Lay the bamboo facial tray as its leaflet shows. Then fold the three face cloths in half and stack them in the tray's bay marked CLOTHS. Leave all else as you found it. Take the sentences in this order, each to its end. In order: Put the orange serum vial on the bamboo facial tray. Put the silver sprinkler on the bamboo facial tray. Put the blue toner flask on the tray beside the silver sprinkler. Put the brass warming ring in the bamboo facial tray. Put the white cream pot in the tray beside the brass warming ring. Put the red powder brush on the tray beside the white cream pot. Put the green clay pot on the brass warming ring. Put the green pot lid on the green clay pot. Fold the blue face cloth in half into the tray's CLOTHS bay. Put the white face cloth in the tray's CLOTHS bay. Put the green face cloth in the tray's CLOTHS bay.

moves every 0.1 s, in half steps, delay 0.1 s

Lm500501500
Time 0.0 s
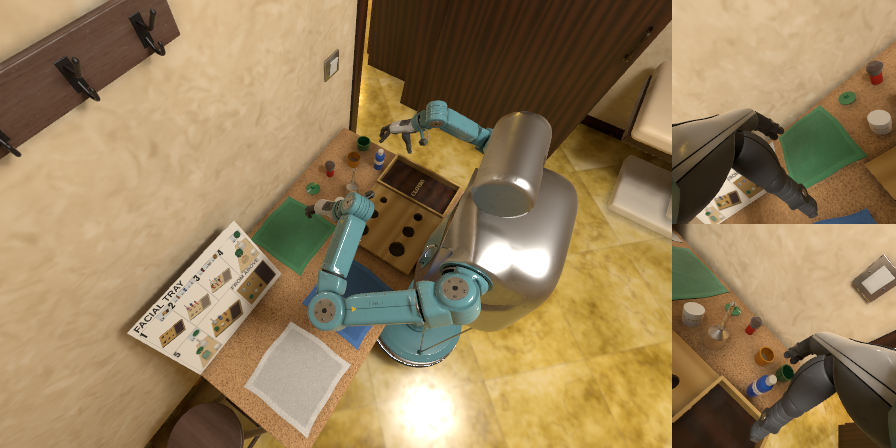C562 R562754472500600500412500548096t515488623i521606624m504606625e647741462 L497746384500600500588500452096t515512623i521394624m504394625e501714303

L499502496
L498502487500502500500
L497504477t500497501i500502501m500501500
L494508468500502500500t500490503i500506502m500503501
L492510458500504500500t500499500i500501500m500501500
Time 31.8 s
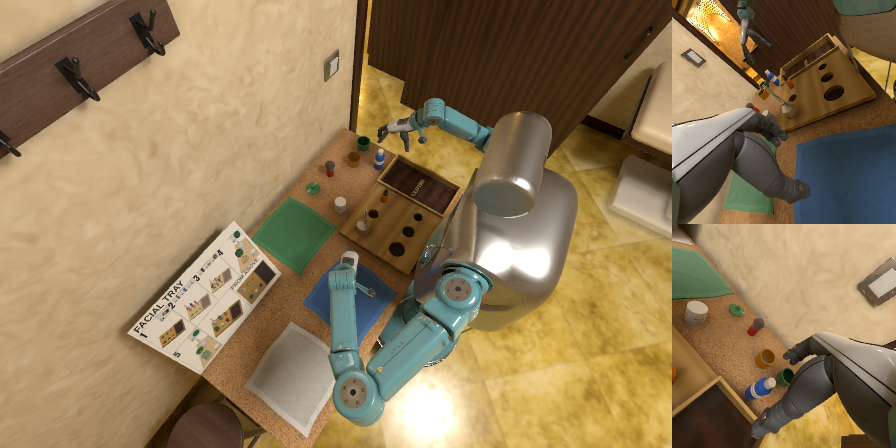C562 R559756475500600500408500540093t515493624i521599626m504604625e647740464 L516764347500600500485500401070t515496625i521411626m504410625e516697255

R478518526500478500500t500502500i500503499
R476520528500476500500t500504500i500498499m500493500
R478524526500476502500t500502499i500497498m500489500
R481530523500476502500t500503499m500488500
R487536516500480500500t500504500i500497498m500495500
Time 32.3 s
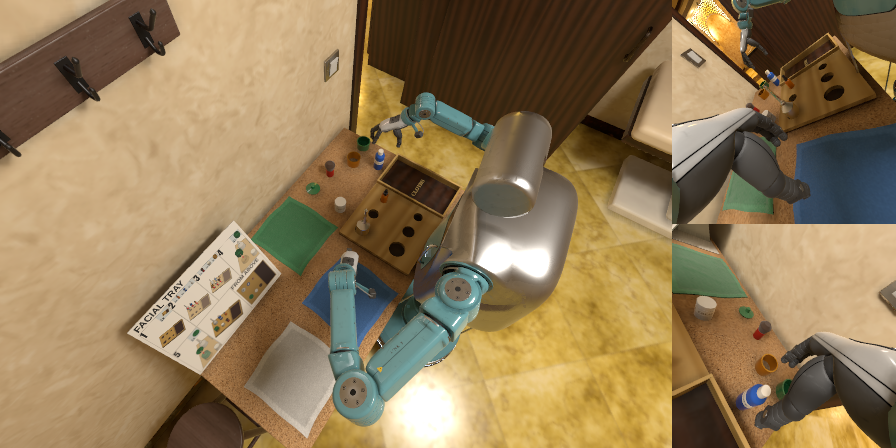C562 R554762481500600500402500519077t515500624i521592627m504593625e644738466 L516764347500600500485500401070t515496625i521411626m504410625e516697255

R490538508500484500500t500506500i500494499m500495500
R493536503500488500500t500506500i500496500m500496500
R496532501500490500500t500505500i500496500m500495500
R498524502500492500500t500504500m500499500
R498518502t500515500i500490500m500495500
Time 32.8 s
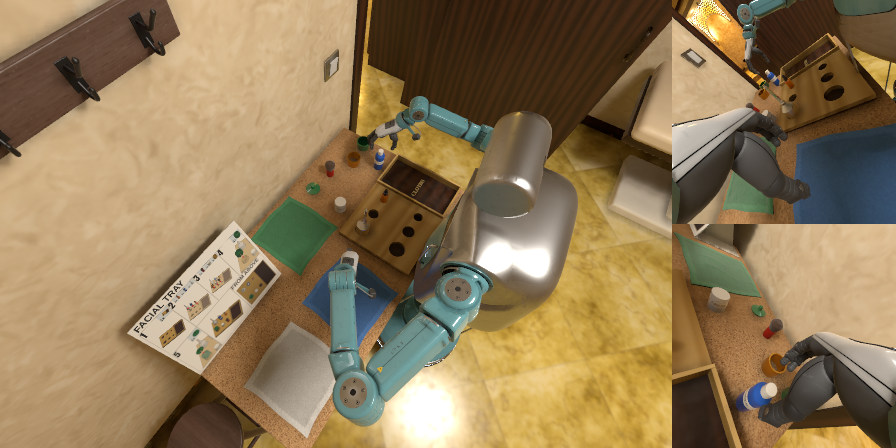C562 R552771483500600500400500508065t515507624i521587625m504587625e643739465 L516764347500600500485500401070t515496625i521411626m504410625e516697255

R500510500500498500500t500502500i500499500m500499500
Rt500512499i500492499m500494499
Rt500494500i500503500m500501500
hold
hold
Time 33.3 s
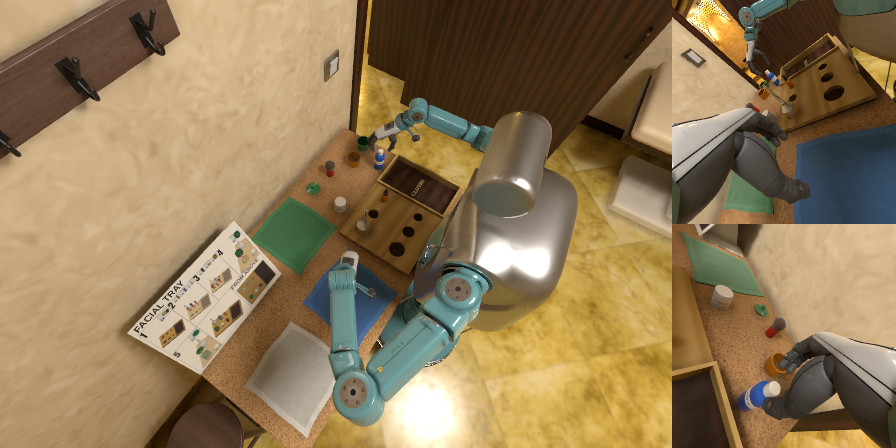C562 R552772483500600500400500507057t515512624i521583626m504584625e643740465 L516764347500600500485500401070t515496625i521411626m504410625e516697255

hold
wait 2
R500506502
R500514502
R501524504502500502500
R501532504t500501500
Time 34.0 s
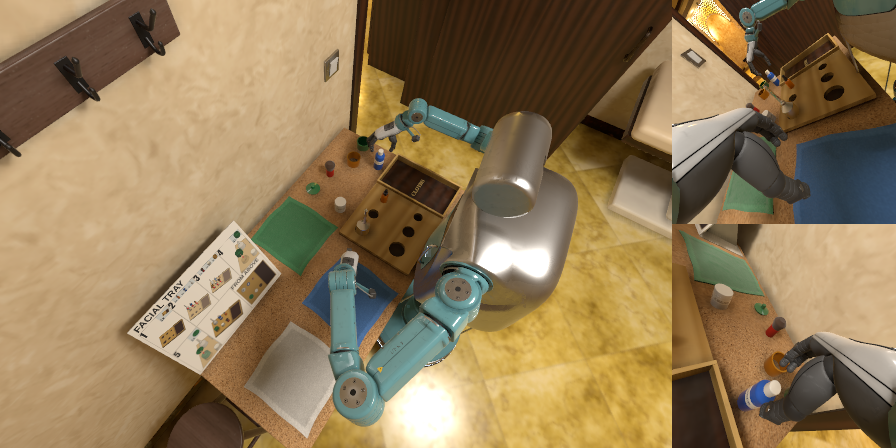C562 R552774483500600500400500507061t515509624i521585626m504585625e643740464 L516764347500600500485500401070t515496625i521411626m504410625e516697255

R501540504t500505500i500498500m500498500
R500544502t500502500
R500542500t500505500i500497500
R500536498t500511499i500493499m500496499
R500528500t500502500i500499500m500499500
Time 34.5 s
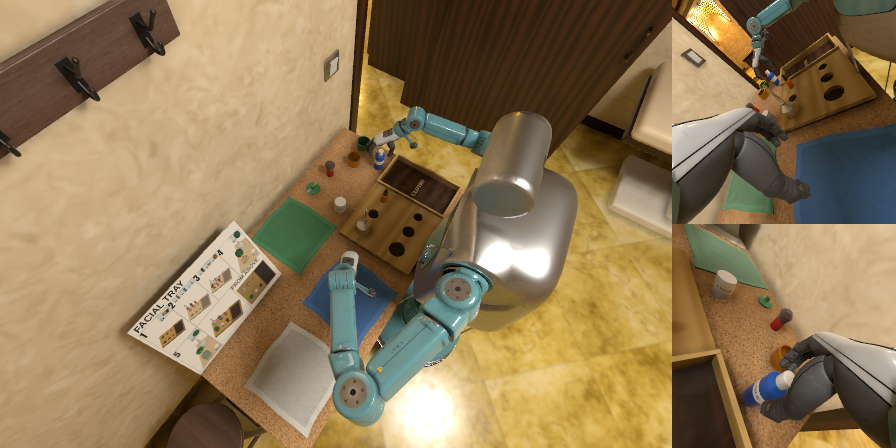C562 R552785484499600500400499507055t515512624i521582626m504584625e644743461 L516764347500600500485500401070t515496625i521411626m504410625e516697255

R500520500t500497500
hold
hold
hold
hold
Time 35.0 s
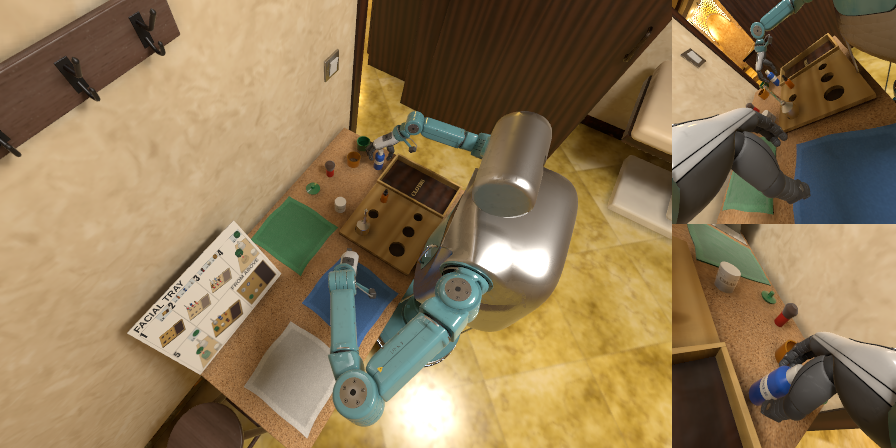C562 R552788484499600501400499507055t515512624i521582626m504583625e644744460 L516764347500600500485500401070t515496625i521411626m504410625e516697255

Rt500506500i500494500m500494500
Rt500512500i500489500m500489500
Rt500512500i500488500m500488500
Rt500501500i500499500m500499500
Rt500504499i500497499m500499499
Rt501509498i500493498m500498499
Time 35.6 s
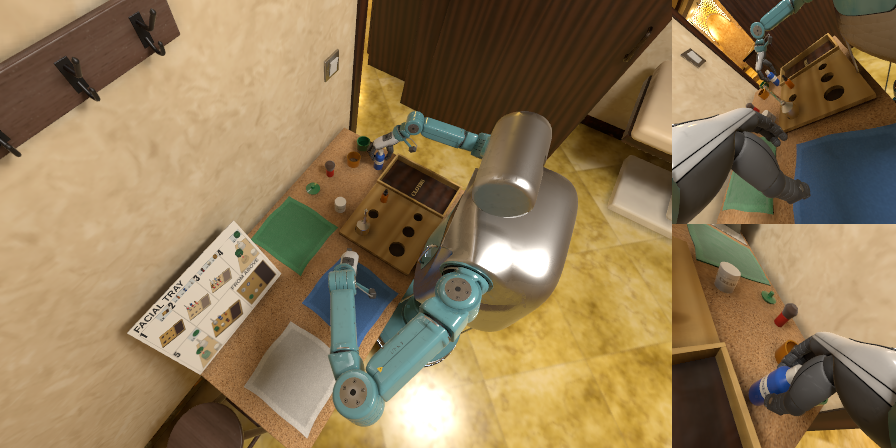C562 R552788484499600501400499507038t515520625i521573626m504573625e644744460 L516764347500600500485500401070t515496625i521411626m504410625e516697255

Rt501517497i500488498m500494499
Rt501515497i500489498m500495499
Ri500489498
Rt501515497m500495499
hold
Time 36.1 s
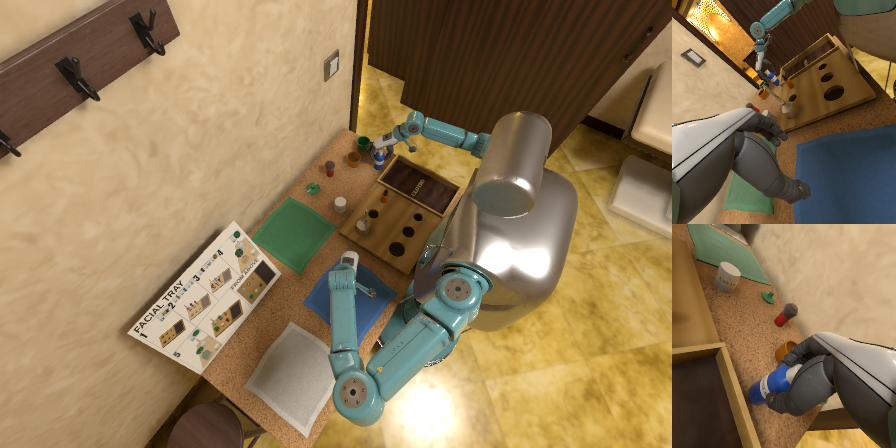C562 R552788484499600501400499507033t515523624i522571625m504571625e644744460 L516764347500600500485500401070t515496625i521411626m504410625e516697255

hold
hold
R498492500
R498482500
R498470502
R500462502
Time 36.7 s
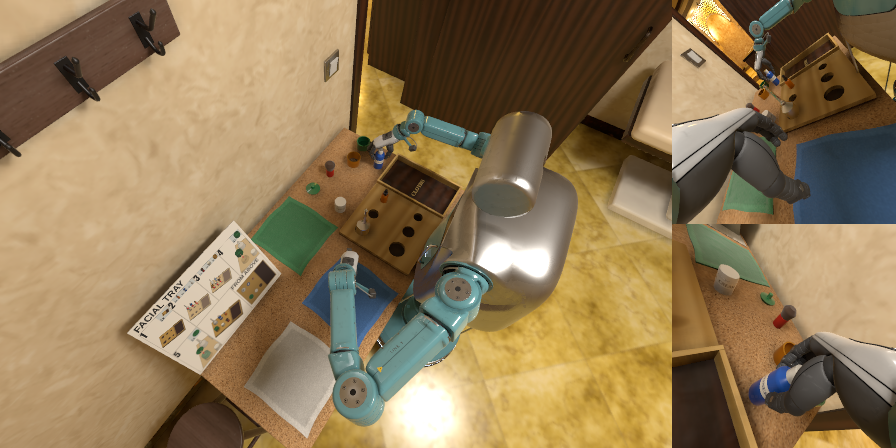C562 R552785484499600501400499507033t515523624i522571625m504571625e643743461 L516764347500600500485500401070t515496625i521411626m504410625e516697255

R500450502
R498444498
R491448484500498500500
R486458471498496500500
R477474452498492500500
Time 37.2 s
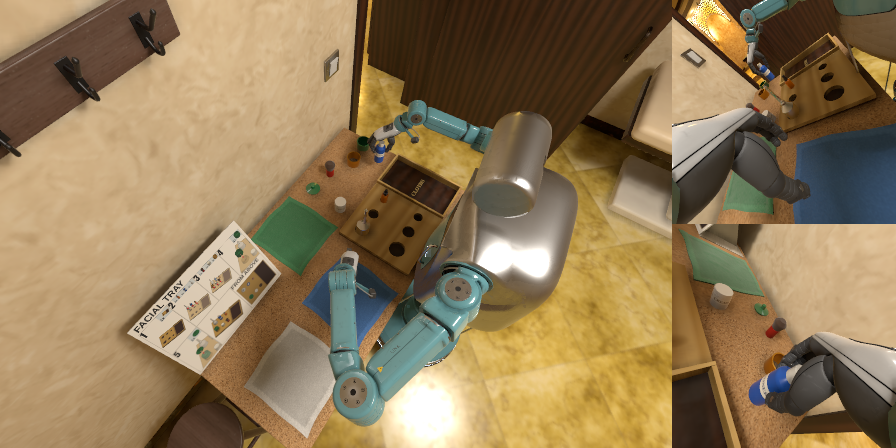C562 R550772481499600500400499505033t515523624i522571625m504571625e642740465 L516764347500600500485500401070t515496625i521411626m504410625e516697255

R471490435500492500500e472518488
R468498428500492500500e467524481
R466500426500490500500
R466500426500490500500
R468500426498492500500
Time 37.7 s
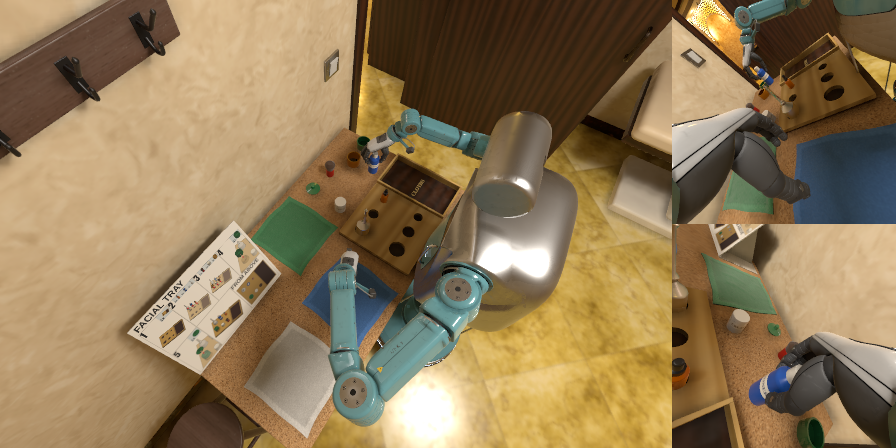C562 R542771462500600500400500497033t515523624i522571625m504571625e634745461 L516764347500600500485500401070t515496625i521411626m504410625e516697255

R468500426498492500500
R468500428500490500500
R474500427500490500500
R486500428500492500500
R505502427
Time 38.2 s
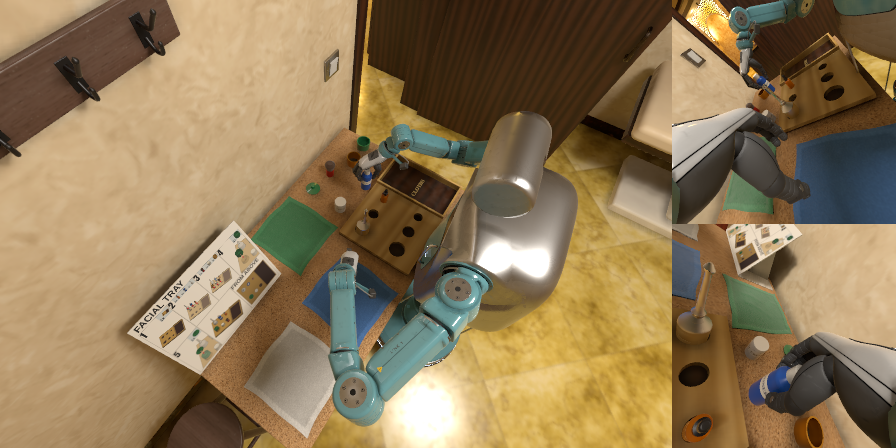C562 R535772443500600500401500489033t515523624i522571625m504571625e624749455 L516765347500600500485500401070t515496625i521411626m504410625e516697255

R521502427
R531504429
R533506431498500500500
R529510441
R521516455
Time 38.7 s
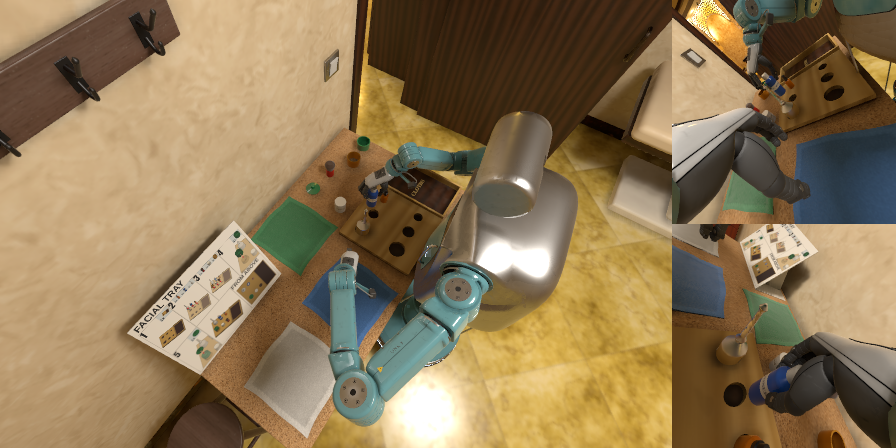C562 R541773424500600499401500489033t515523624i522571625m504571625e628754448 L516764347500600500485500401070t515496625i521411626m504410625e516697255

R512524474
R504530489
R503526496
R502520498
R500512500t502515496i498489497
